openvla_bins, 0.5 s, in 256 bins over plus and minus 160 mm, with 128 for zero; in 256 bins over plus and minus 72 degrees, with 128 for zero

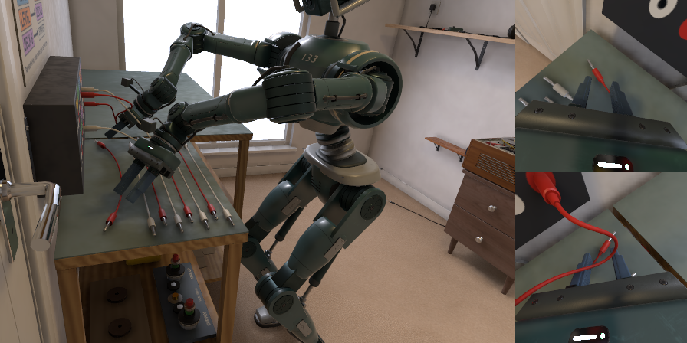R -437 -119 1112, -80 55 25, 2 -40 92, 35. L -281 45 789, -55 80 -25, -76 -35 54, 35. Base. Camera 448, 11 -91 -41

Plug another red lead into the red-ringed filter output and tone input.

125 117 139 126 143 131 81 137 129 115 132 114 119 81 128 128 128
